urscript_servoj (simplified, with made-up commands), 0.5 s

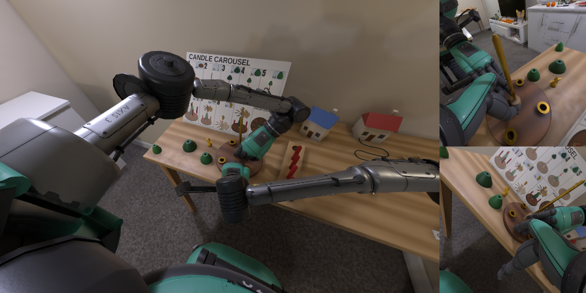R joints 91 9 -107 122 36 -87 104, 330 105 30, 3 0 -100, 96 28 3, 96, tips 15 -12 123, 21 106 124, 4 107 125, -13 107 122, -28 104 102. L joints 99 8 -113 70 106 -112 -130, 458 113 53, 16 42 -89, 94 -33 1, 11, tips 16 -28 124, 15 -63 124, 7 -45 62, -10 -43 56, -22 -42 51. Torso joints 227. Base. Head 23 42. Camera 137 32 473, 58 29 -76, 38 -92 -6
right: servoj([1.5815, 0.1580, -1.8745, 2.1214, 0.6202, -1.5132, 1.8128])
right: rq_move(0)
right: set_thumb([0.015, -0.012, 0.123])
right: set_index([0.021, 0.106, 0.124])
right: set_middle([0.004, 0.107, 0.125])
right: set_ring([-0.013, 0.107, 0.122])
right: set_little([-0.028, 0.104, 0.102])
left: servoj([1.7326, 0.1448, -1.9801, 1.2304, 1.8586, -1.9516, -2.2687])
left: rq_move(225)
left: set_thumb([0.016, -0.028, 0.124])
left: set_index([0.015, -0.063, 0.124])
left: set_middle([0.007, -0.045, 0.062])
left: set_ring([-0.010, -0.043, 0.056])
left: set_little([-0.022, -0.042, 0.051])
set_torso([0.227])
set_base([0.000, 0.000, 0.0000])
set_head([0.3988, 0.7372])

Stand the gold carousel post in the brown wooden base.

right: servoj([1.5742, 0.1619, -1.8729, 2.1042, 0.6434, -1.4910, 1.7946])
right: set_middle([0.005, 0.105, 0.127])
left: servoj([1.6981, 0.1487, -1.9466, 1.1302, 1.9182, -1.9623, -2.1966])
left: rq_move(232)
left: set_thumb([0.016, -0.027, 0.124])
left: set_index([0.015, -0.064, 0.125])
left: set_middle([0.006, -0.044, 0.063])
left: set_little([-0.021, -0.041, 0.051])
set_base([0.000, 0.000, 0.0001])
